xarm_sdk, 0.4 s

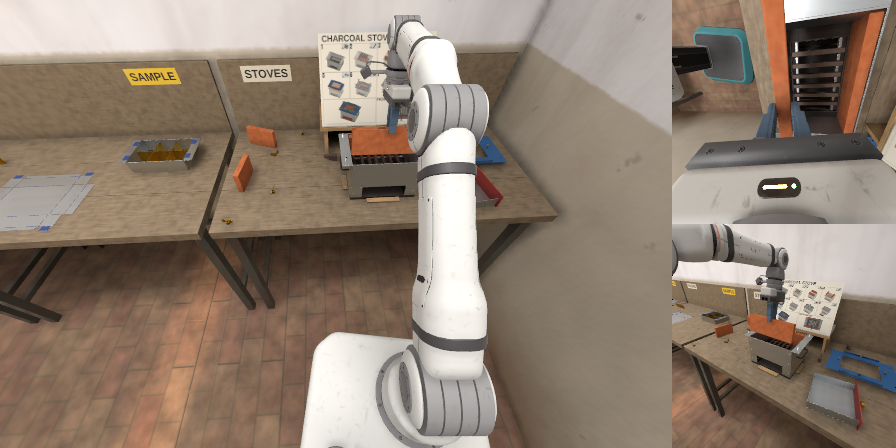R 703 63 261, -18 -2 -98, 97 16 -18, 20. Base. Camera 1 157 674, 62 6 -78, 10 -100 0
arm.set_servo_cartesian([703.0, 62.9, 260.9, -169.4, -0.7, 99.1])
arm.set_gripper_position(153)
base.move(0.0, 0.0, 0.0)

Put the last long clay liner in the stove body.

arm.set_servo_cartesian([706.3, 58.6, 256.4, -169.5, -0.6, 99.1])
arm.set_gripper_position(0)
